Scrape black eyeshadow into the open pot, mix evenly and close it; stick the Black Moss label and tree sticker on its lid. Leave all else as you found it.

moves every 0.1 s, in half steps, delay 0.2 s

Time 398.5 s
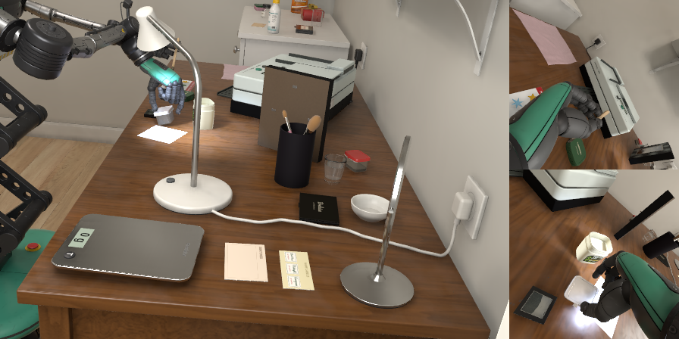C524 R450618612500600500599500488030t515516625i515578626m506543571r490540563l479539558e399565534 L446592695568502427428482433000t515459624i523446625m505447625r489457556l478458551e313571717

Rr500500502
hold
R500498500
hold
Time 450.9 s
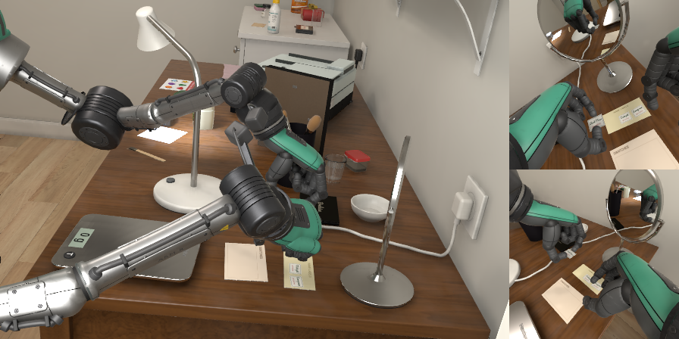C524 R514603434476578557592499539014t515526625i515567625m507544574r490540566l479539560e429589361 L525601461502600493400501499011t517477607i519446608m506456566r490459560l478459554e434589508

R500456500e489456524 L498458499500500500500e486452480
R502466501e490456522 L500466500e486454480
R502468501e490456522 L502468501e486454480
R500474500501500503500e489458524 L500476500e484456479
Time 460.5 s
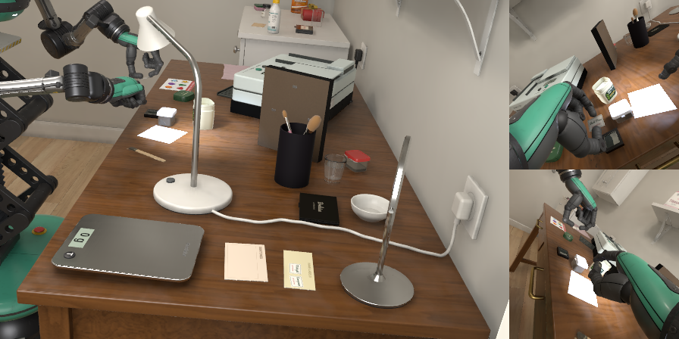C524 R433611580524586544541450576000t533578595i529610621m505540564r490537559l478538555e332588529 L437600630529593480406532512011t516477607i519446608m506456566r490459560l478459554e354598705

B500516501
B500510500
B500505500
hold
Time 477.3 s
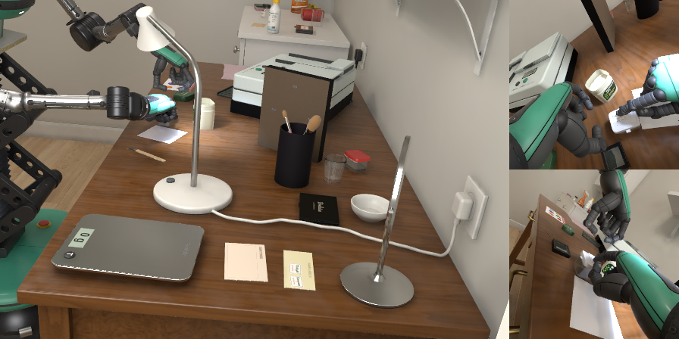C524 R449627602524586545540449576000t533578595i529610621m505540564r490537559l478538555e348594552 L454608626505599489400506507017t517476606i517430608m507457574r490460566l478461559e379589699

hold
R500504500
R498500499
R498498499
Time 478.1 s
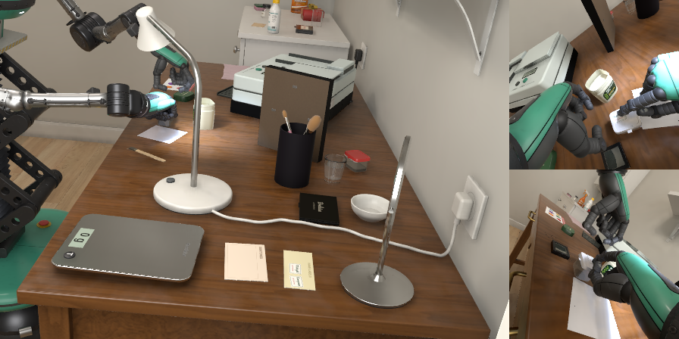C524 R449626602524586545541449576000t533578595i529606623m505540564r490537559l478538555e348593551 L454608626505599489400506507017t517476606i517430608m507457574r490460566l478461559e379589699

Ri500498500
hold
Ri500499500
Ri500500501
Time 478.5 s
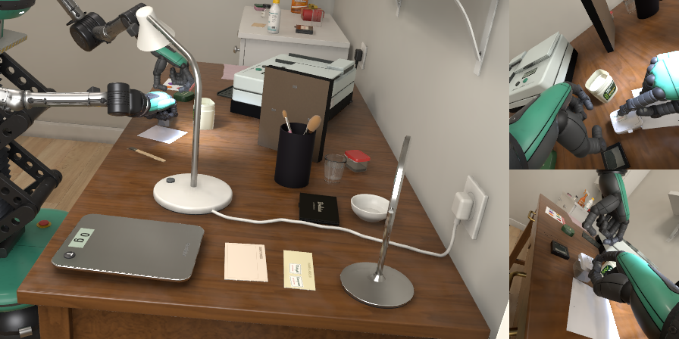C524 R449626602524586544541450576000t533578595i529605622m505540564r490537559l478538555e348593551 L454608626505599489400506507017t517476606i517430608m507457574r490460566l478461559e379589699

Ri500501500
hold
Ri499500500
hold
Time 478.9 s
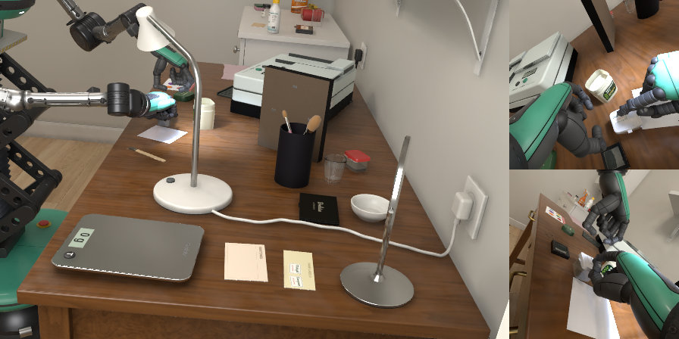C524 R449626602524587544541450576000t533578595i529607622m505540564r490537559l478538555e348593551 L454608626505599489400506507017t517476606i517430608m507457574r490460566l478461559e379589699

Ri500501500
Ri500501500
Ri500501500
Ri500501499
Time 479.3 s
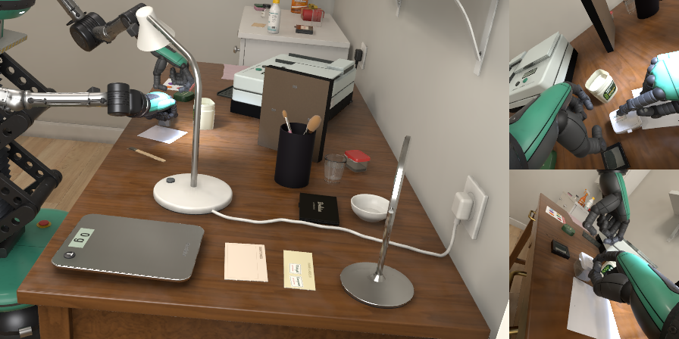C524 R449626602524587544541450576000t533578595i528608622m505540564r490537559l478538555e348593551 L454608626505599489400506507017t517476606i517430608m507457574r490460566l478461559e379589699

hold
hold
hold
hold
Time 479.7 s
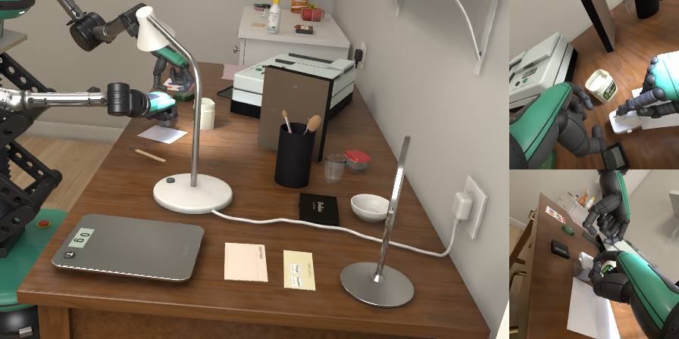C524 R449626602524587544541450577000t533578595i528609621m505540564r490537559l478538555e348593551 L454608626505599489400506507017t517476606i517430608m507457574r490460566l478461559e379589699

hold
R499496502
R499492506
R499496509
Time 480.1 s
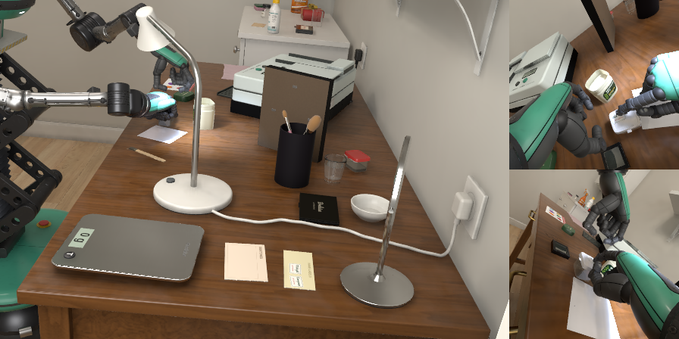C524 R449626602524587544541450577000t533578595i528609621m505540564r490537559l478538555e348593551 L454608626505599489400506507017t517476606i517430608m507457574r490460566l478461559e379589699

R499502509
R500506507
R500508504
R500508500
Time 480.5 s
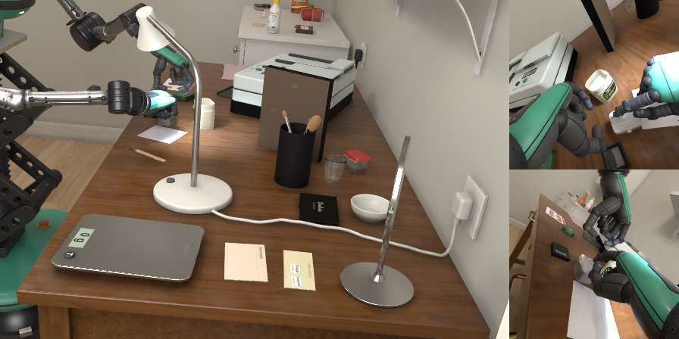C524 R449625603524587544541450577000t533578595i528609621m505540564r490537559l478538555e348593551 L454608626505599489400506507017t517476606i517430608m507457574r490460566l478461559e379589699

R500510500
R500510500i500499501
R500510500
R499510502i500498501
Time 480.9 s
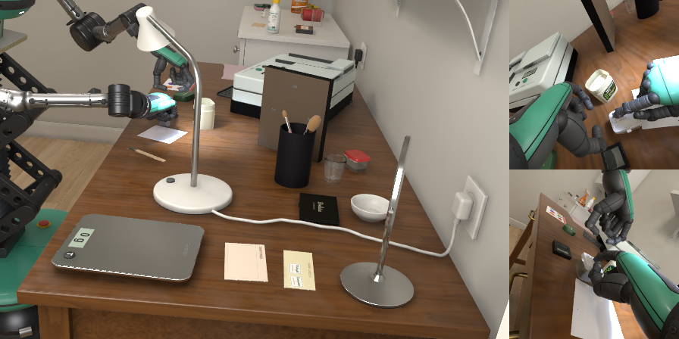C524 R449627604524586544541450576000t533578595i529612620m505540564r490537559l478538555e348594552 L454608626505599489400506507017t517476606i517430608m507457574r490460566l478461559e379589699

Ri500495502
hold
hold
Ri500493503
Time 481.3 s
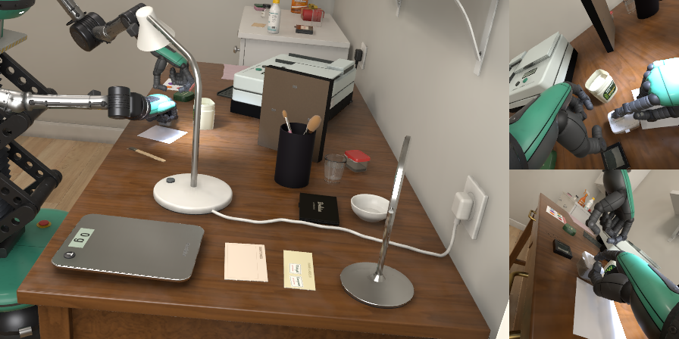C524 R449628604524586545541449576000t533578595i529614619m505540564r490537559l478538555e348594553 L454608626505599489400506507017t517476606i517430608m507457574r490460566l478461559e379589699

Ri500492503
hold
Ri500491504
Ri500490504
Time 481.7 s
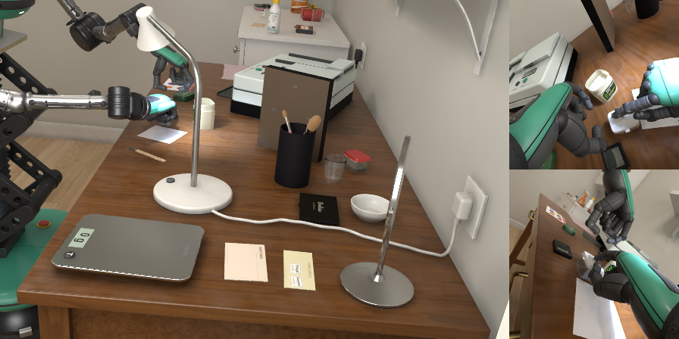C524 R449628604524586545541449576000t533578595i529614620m505540564r490537559l478538555e348594553 L454608626505599489400506507017t517476606i517430608m507457574r490460566l478461559e379589699

R498506499
Ri500489504
Ri500490504
hold
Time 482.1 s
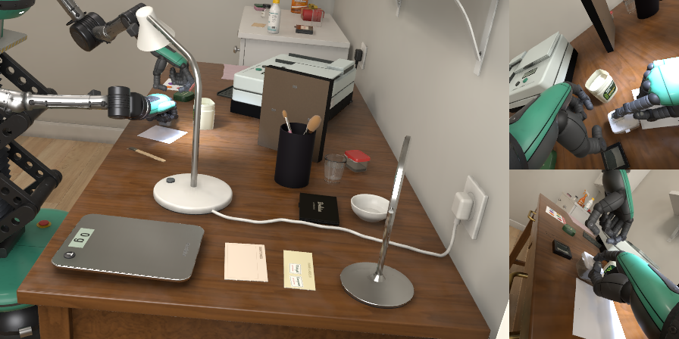C524 R449628604524586545541449576000t533578595i529613620m505540564r490537559l478538555e348594553 L454608626505599489400506507017t517476606i517430608m507457574r490460566l478461559e379589699

hold
Ri500491503
hold
hold
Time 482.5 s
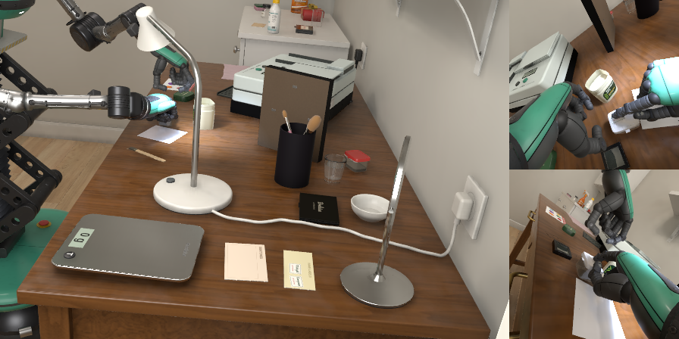C524 R449627604524586545541449576000t533578595i529612621m505540564r490537559l478538555e348594553 L454608626505599489400506507017t517476606i517430608m507457574r490460566l478461559e379589699

Ri499490503
Ri499489503
Ri499488503
Ri499487503
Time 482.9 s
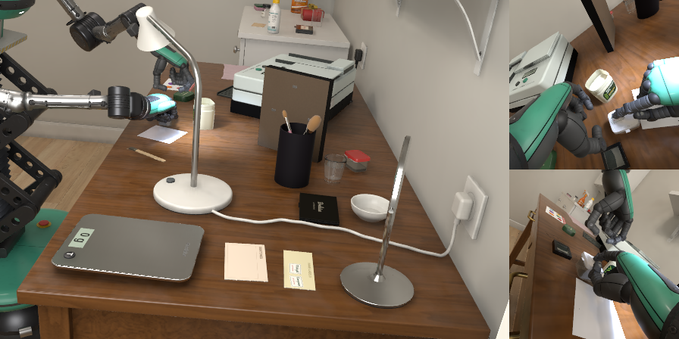C524 R449628604524586545541449576000t533578595i529612621m505540564r490537559l478538555e348594553 L454608626505599489400506507017t517476606i517430608m507457574r490460566l478461559e379589699

Ri499487504
Ri499487504
hold
Ri499487504
